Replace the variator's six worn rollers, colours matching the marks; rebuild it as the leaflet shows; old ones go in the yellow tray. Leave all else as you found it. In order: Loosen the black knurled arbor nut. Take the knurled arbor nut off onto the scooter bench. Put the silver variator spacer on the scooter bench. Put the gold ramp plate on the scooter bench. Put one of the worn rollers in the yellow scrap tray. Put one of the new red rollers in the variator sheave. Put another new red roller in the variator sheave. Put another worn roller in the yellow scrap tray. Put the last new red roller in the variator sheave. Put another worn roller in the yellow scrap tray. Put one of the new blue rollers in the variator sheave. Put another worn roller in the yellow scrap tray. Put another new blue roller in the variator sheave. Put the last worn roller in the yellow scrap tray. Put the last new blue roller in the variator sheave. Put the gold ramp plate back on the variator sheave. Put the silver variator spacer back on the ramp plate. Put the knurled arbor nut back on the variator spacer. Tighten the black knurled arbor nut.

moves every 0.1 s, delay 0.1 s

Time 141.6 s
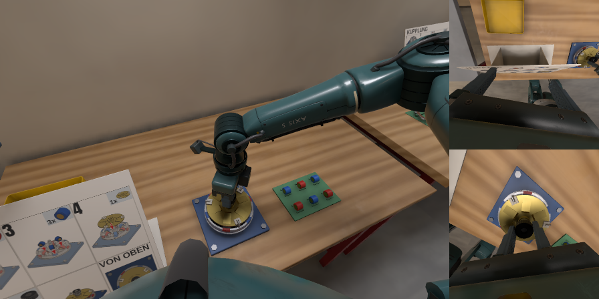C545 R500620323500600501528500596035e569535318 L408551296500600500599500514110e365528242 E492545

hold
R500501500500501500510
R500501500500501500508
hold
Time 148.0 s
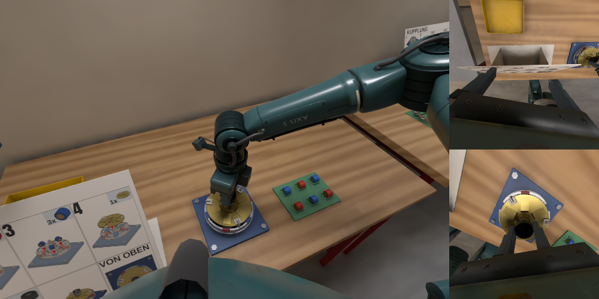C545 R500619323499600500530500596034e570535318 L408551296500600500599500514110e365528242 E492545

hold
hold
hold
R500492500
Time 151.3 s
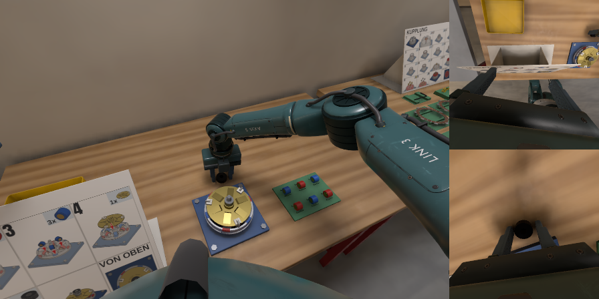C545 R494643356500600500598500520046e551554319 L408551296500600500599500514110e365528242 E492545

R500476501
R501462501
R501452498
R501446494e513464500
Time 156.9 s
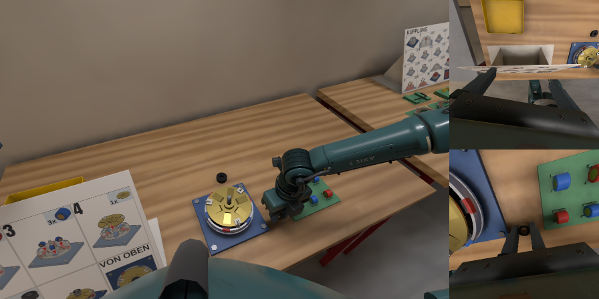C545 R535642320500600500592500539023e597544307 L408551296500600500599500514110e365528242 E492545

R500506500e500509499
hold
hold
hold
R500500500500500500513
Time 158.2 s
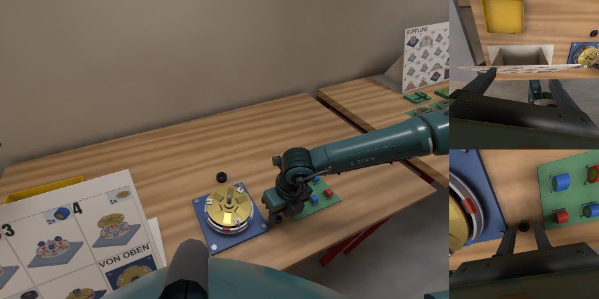C545 R535636320500600500592500539036e599542305 L408551296500600500599500514110e365528242 E492545

R493448501
R482454502e492476504
R468466503
R456480505
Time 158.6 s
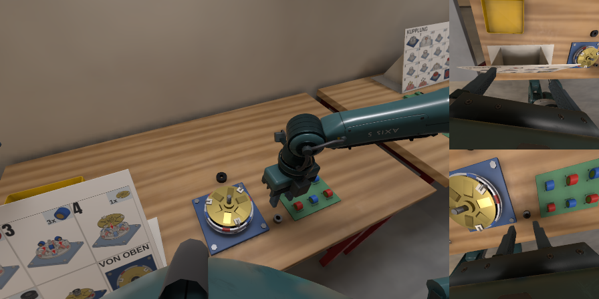C545 R529615321500600500592500539036e596533307 L408551296500600500599500514110e365528242 E492545

R447492506
R448499505
R454501504e457499516
R468504502e467502510
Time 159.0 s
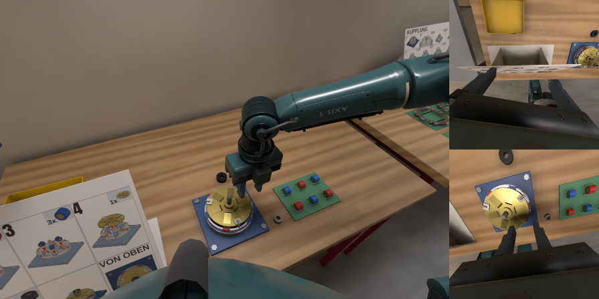C545 R507611323500600500592500539036e576532316 L408551296500600500599500514110e365529242 E492545

R483509501
R493510501
hold
hold
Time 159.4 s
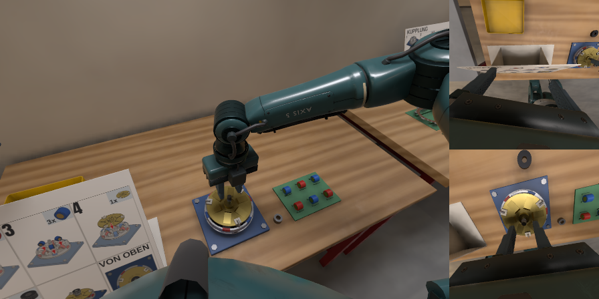C545 R499614323500600500592500539036e571534318 L408551296500600500599500514110e365528242 E492545

hold
hold
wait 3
R500507500
R501516500501500500500
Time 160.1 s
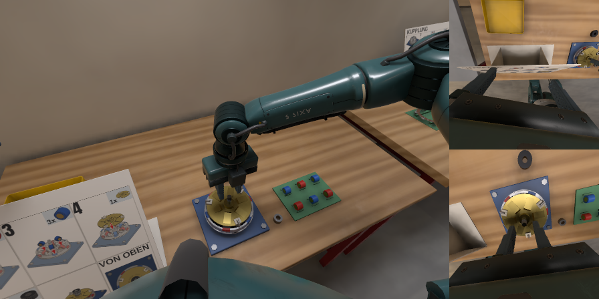C545 R500615323500600500592500539036e571535318 L408551296500600500599500514110e365528242 E492545

R500522500
R500524500
R500520499
R500513500
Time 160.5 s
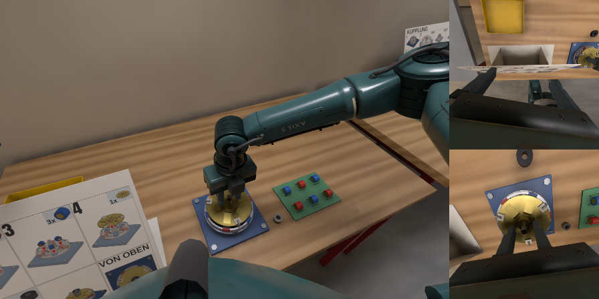C545 R500624323500600501592500539036e569540318 L408551296500600500599500514110e365528242 E492545

R500506500
hold
hold
R500500500500500500464
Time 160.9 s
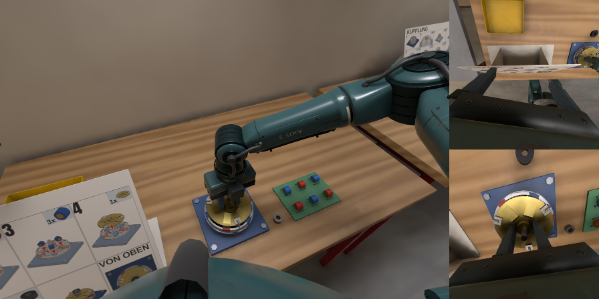C545 R500627323500600501592500539036e569541318 L408551296500600500599500514110e365528242 E492545

hold
hold
hold
R500499500
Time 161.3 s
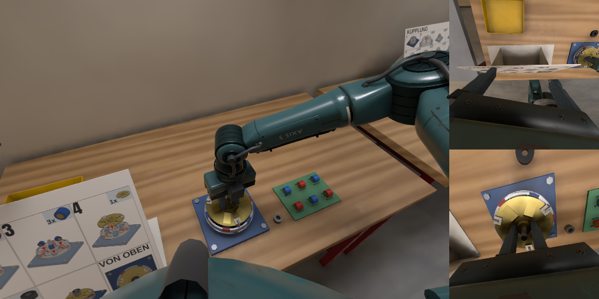C545 R500627323500600501592500539028e569541318 L408551296500600500599500514110e365528242 E492545

R500493500
R500485500
R500478500
R500473501
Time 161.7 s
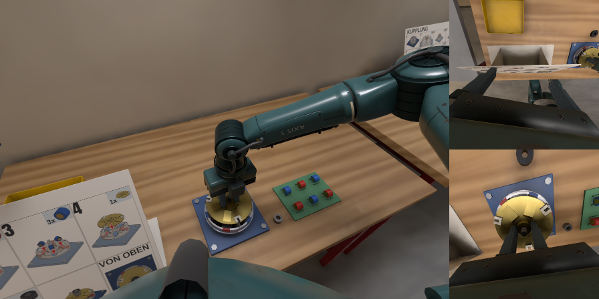C545 R500621323500600501592500539027e570538318 L408551296500600500599500514110e365528242 E492545

R500471501
R501471503500501500500e505481497
R506478510500503500500
R511488520500506499500
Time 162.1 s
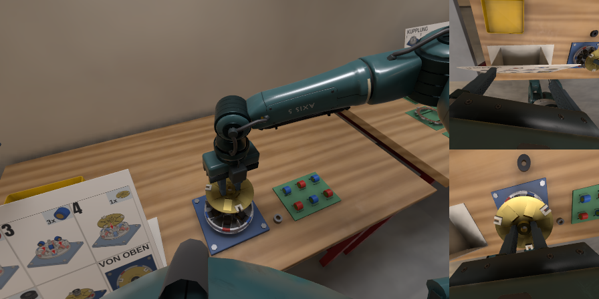C545 R500610324499600501592500538027e572532317 L408551296500600500599500514110e365528242 E492545

R516496532500509500500
R521499540500512500500
R523500544500513500500
R524499545500513500500
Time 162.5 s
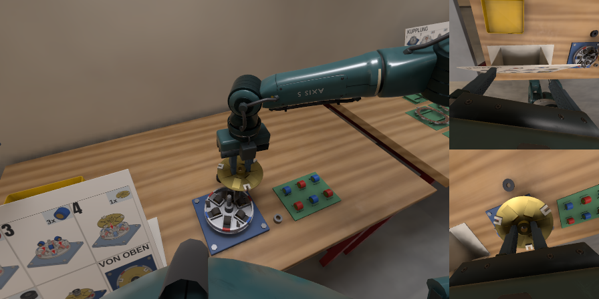C545 R508609339500600500597500524027e576532316 L408551296500600500599500514110e365528242 E492545

R524499546501513500500
R524500546501513500500
R523505544501513499500
R521512541501512499500
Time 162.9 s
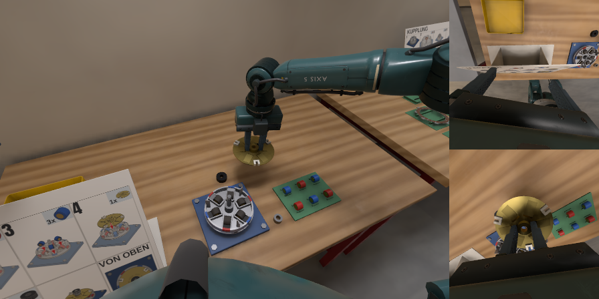C545 R519609360499600500600501503027e578535315 L408551296500600500599500514110e365528242 E492545

R516525531501509500500
R510538520500506500500e486519504
R505546510e487523502
R501547503e489528501
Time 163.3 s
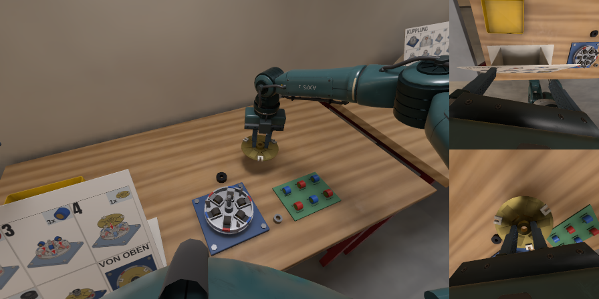C545 R525625372500600500600500491027e572545318 L408551296500600500599500514110e365528242 E492545

R500542499e489524501
R499532499501500500500
R499522499
R500514499
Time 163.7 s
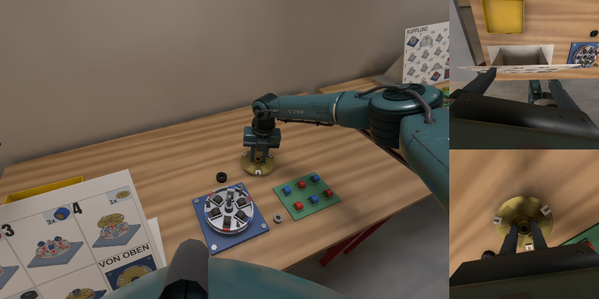C545 R525640372500600501600500490027e568554318 L408551296500600500599500514110e365528242 E492545

R500506500
hold
hold
R500501500500500500510 L500500500500500500460
R500501500500500500509 L500500500500500500460
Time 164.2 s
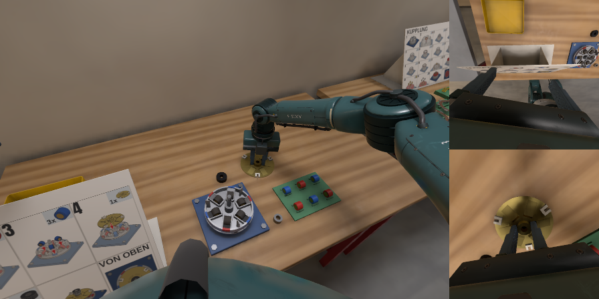C545 R526642372500600501600500491027e567555318 L408551296500600500599500514110e365528242 E492545

L500500500500500500460
L500500500500500500460
L500500500500500500460
L500500500500500500460
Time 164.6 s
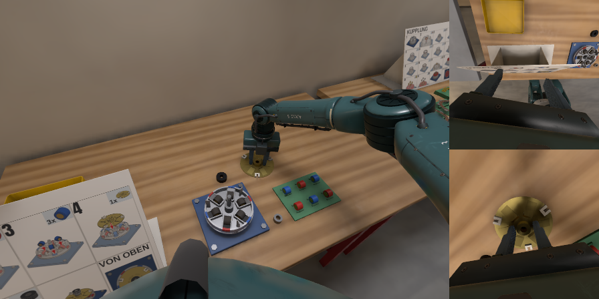C545 R526642372500600501600500491036e567555318 L408551296500600500599500514076e365528242 E492545

L500500500500500500465
hold
hold
hold
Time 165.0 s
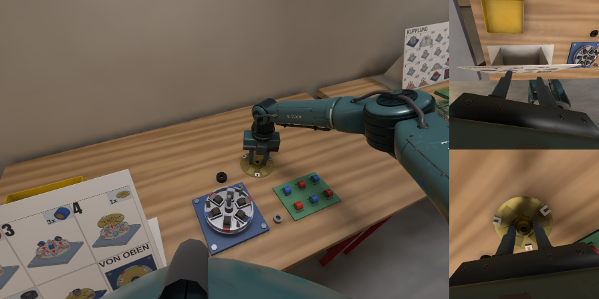C545 R526642372500600501600500491036e567555318 L408551296500600500599500514040e365528242 E492545

L500501501500501500500
R499494500 L504503504500504500500
R500485499 L508507509500507500500
R501473499 L515512515500513500500
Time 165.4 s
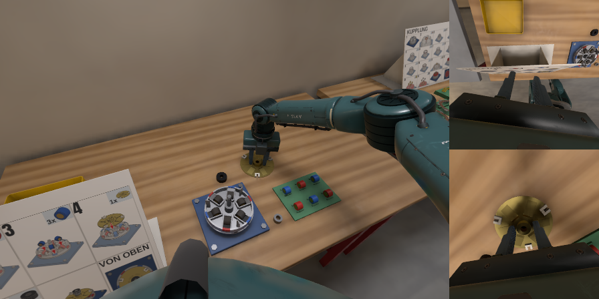C545 R525640372500600501600500491036e569553318 L409552297500600500600500509036e365528244 E492545

R503465497500499500500 L521518521500518500500
R508467488500496500500 L526523526500523500500
R513474477499492500500 L530526530500527500500
R520485466499489500500 L533527532501529500500
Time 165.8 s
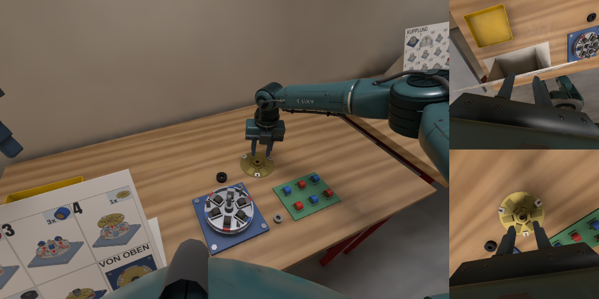C545 R528626368500600501600500495036e579543316 L419561307500600499598500479036e370528257 E492545

R526495457499486500500 L533527532501529500500e518501536
R529499452499484500500 L532527532501529500500
R529500450499484500500e541491475 L532527532501529500500
R528501451499484500500 L532527532501529499500
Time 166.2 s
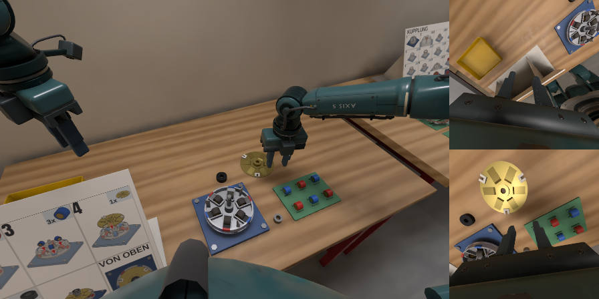C545 R539623349500600501599500517036e598539306 L433573322500600499579500438036e379530274 E492545

R526502455499485500497 L532527532501528499500
R520508465499489500500 L533528529501528500500
R514514476499492500500 L534528525501529500500
R508516486499495500500 L535528519501529500500
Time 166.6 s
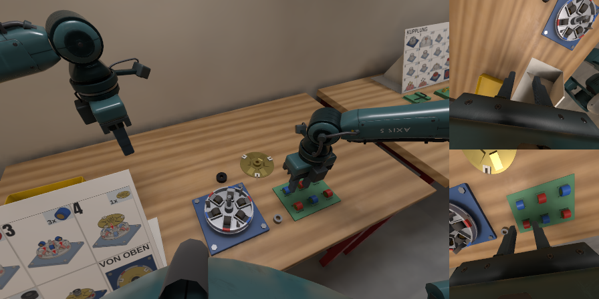C545 R550626332500600501593500536033e609540296 L448585335500600499545500410036e392536288 E492545

R504515494 L536527512501529500500
R501509499 L537527505500529499500e526512517
R500503500 L538527499500528499500e526510515
L540526491501528500500
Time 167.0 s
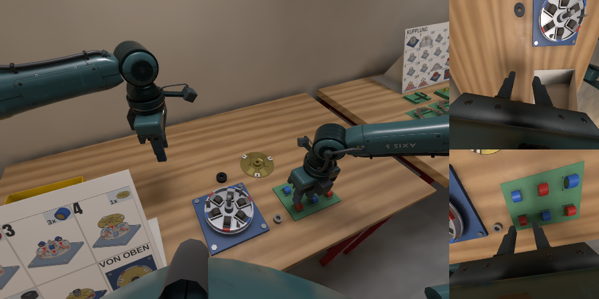C545 R551631329500600500592500539033e610542296 L465598339500600499501499400036e405541296 E492545

L541526486501529500500
L541527483501529499500
L540526483500527499489
L533526485500522499500
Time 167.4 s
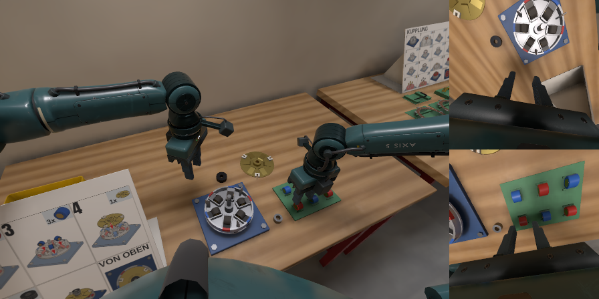C545 R551631329500600500592500539033e610541296 L483609333500600500458500409034e417547301 E492545

L524526489500516499500
L513522494500509500500
L505517498
L501510500
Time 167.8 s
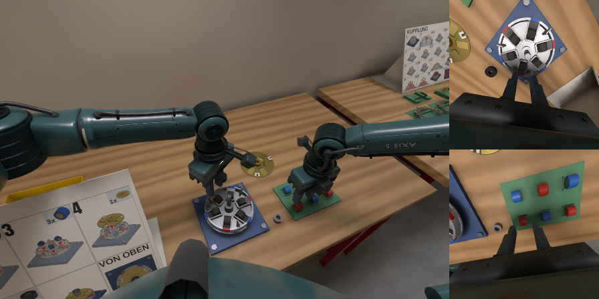C545 R551631329500600500592500539033e610541296 L492620329499600499440499420025e423553302 E492545

hold
hold
hold
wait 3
L501500499500501500500e502489502
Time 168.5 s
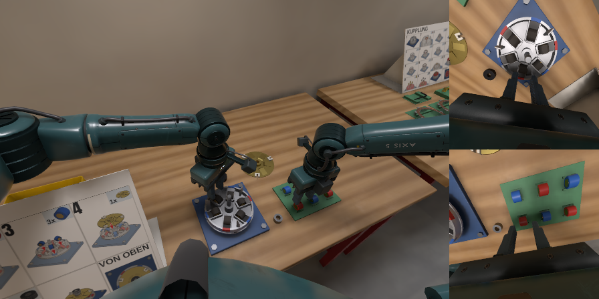C545 R551631329500600500592500539033e610541296 L492622329500600499440499420025e423554302 E492545

Le505476504
L501499500e507471504
Le507470502
Le509470501
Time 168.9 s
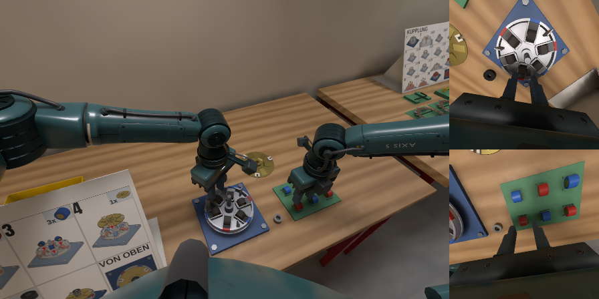C545 R551631329500600500592500539033e610541296 L492622329499600500439499420025e425544303 E492545

L500500500e514464501
Le517458501
hold
hold
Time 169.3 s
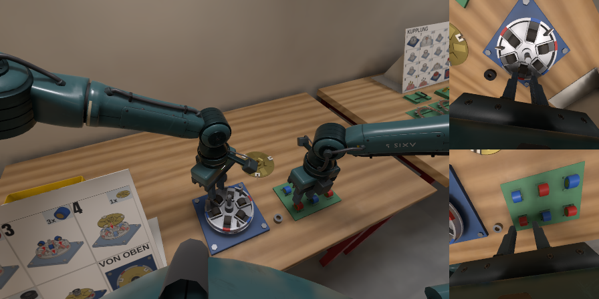C545 R551631330500600500592500539033e609541296 L492621329499600500440499420025e429533304 E492545

hold
hold
R500501500
R499508500 L502504500501501500500
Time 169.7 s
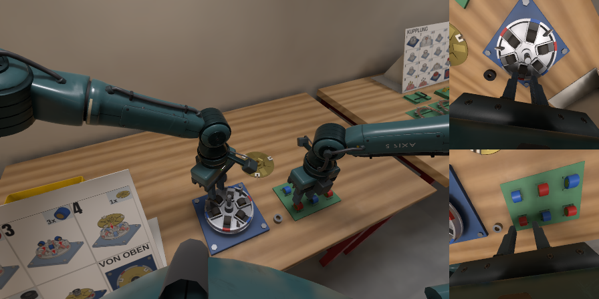C545 R551631329500600500592500539033e610541296 L492622329499600500440499420025e430533304 E492545

R499515500501499501500 L504509500
R499518500 L504515500501501500500
R500517499500500500500 L503519500
R500510500e496501504 L501517499
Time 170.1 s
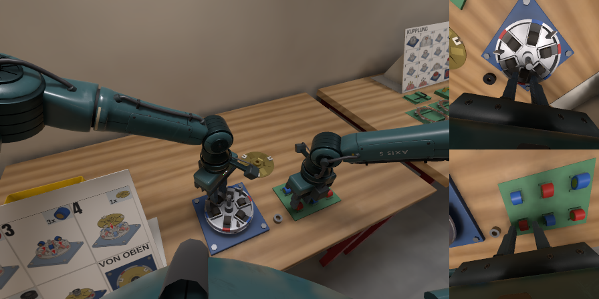C545 R551638329499600501592500539033e608545297 L493628329499600501438500421025e432537304 E492545

L500512500
L500506500
hold
hold
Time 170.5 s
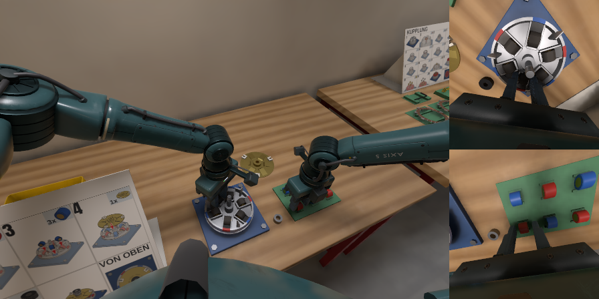C545 R551639330500600501592500539033e607544298 L493631329499600501438501421025e432540304 E492545

R500500500500500500467 L499500500500500500475
hold
L500500500
hold
hold
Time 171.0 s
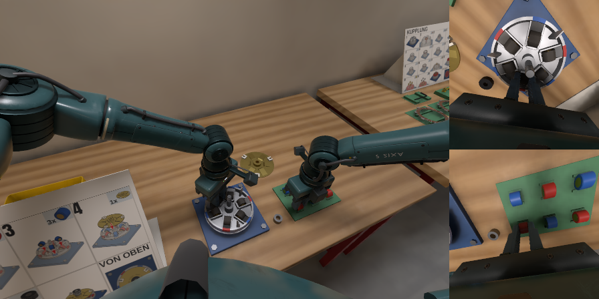C545 R551639330500600501592500539017e607544298 L493631329499600501438501421017e432540304 E492545

hold
R500499499 L500498500
R500493500 L500491500e501492500
R499484500 L500482501e499485499
R498472500 L498470501500499500500
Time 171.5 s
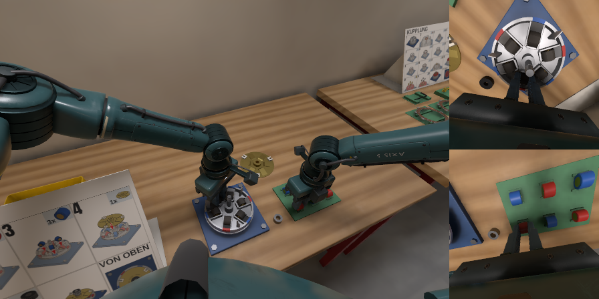C545 R551637329500600501592500539017e608543297 L493628329499600501438500421016e432536304 E492545

R495462501500499500500 L495460502500496500500
R486456500500496500500 L486463506500489500500
R475456500500493500500 L476474510499482501500
R461466500499490499500e477482520 L468487514499476500500e478487493
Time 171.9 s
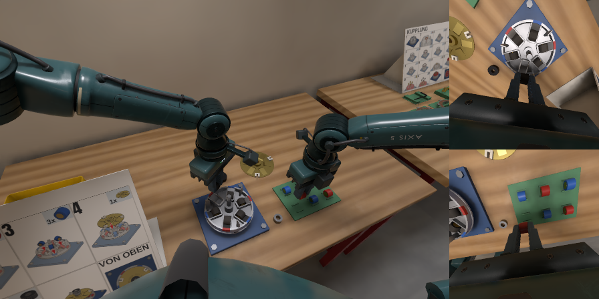C545 R548622329499600501591500542017e610538296 L490614330499600502445501416016e427529303 E492545

R450479500499487499500e463485530 L464497516500472500500
R444490501500486500500e458492531 L462500516500470500500
R443497501500485501500e453497529 L461500516500470500500
R442500500500485500500 L461500513500470500500
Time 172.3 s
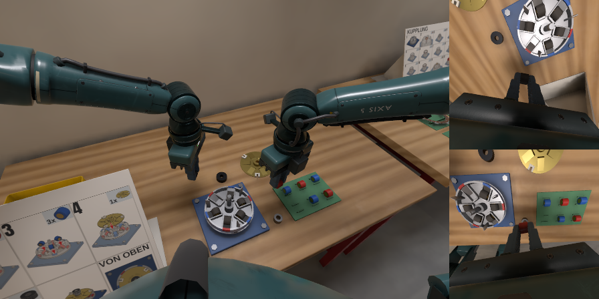C545 R524611329500600501580500560017e590532310 L473611337499600501489501401016e415525299 E492545

R443501500501486500500 L461501510500470501500
R448505500501487501500 L461501507500470501500
R455512500500488501500 L461500504500470500500
R469522500500492500500 L462500500500471500500e473502486
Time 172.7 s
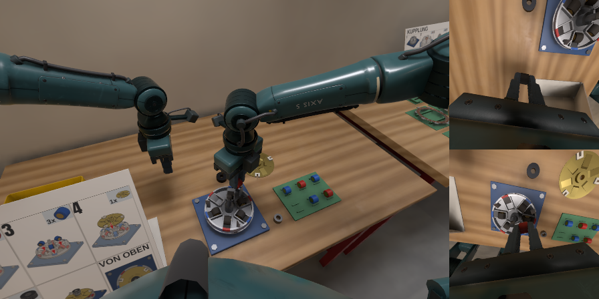C545 R500613329500600501565500576017e569535318 L456611341499600501536501407016e404524294 E492545

R481529500501495500500 L461500497500471500500
R492526501 L460500494500470500500e470506481
R498518501500499501500 L460500492500470500500e470507479
R500508500 L460500490500470500500
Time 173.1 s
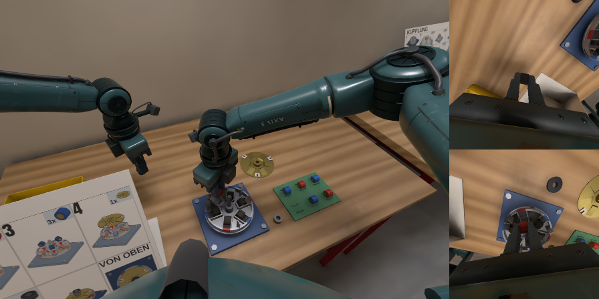C545 R492624329500600501560499580017e562541319 L438611340499600501574501432016e391527286 E492545

R501503500 L461500490500470500500e474505477
L460500490500470501500e475508476
L459500489499470500500e478506476
L460500489500470500500e480502475
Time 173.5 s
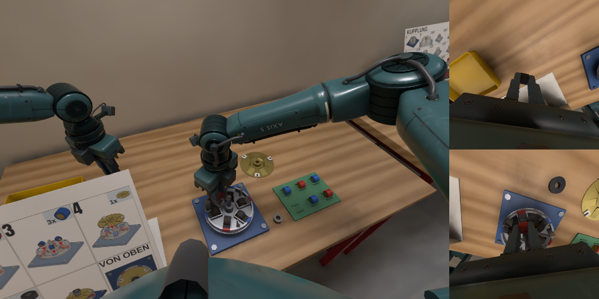C545 R492625329499600501560500580017e562542319 L420611335499600501596501473016e380529275 E492545

L461500490500471500500e481506475
L460500489500471500500e482510475
L459502489500470500500
L461507490500471500500
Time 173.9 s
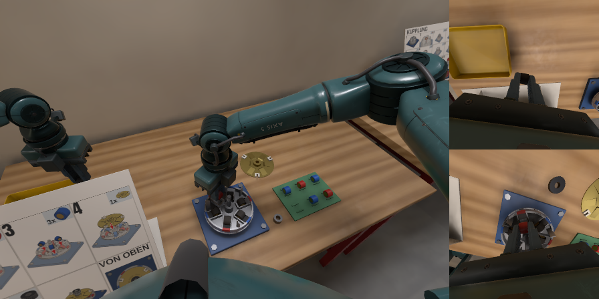C545 R492625329499600501560500580017e562542319 L402611331499600501598500519016e372532264 E492545

L465515491500474500500
L475526493500481501500
L484534496500488501500
L492530498500494500500e500515502
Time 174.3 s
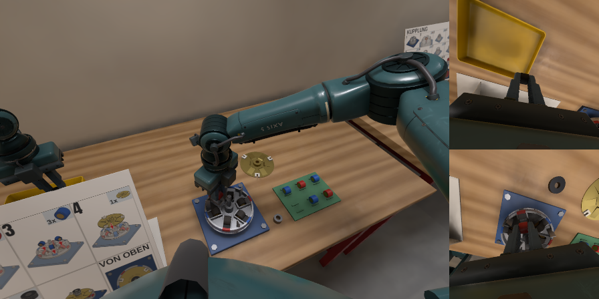C545 R492625329499600501560500580017e562542320 L389620327499600501586501551016e370537260 E492545

L497520499
L500510499
hold
hold
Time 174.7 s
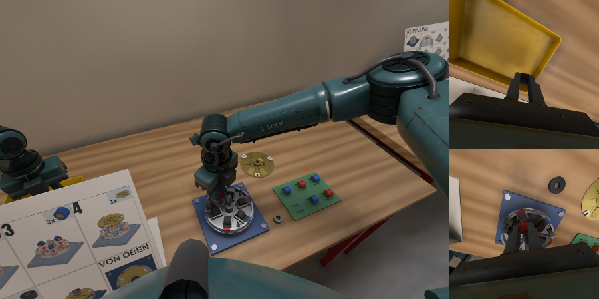C545 R492625329499600501560500580017e562542319 L387627327499600501584500554016e370540261 E492545

hold
hold
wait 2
R500503500 L498506503
R499507499500501500500 L497512505
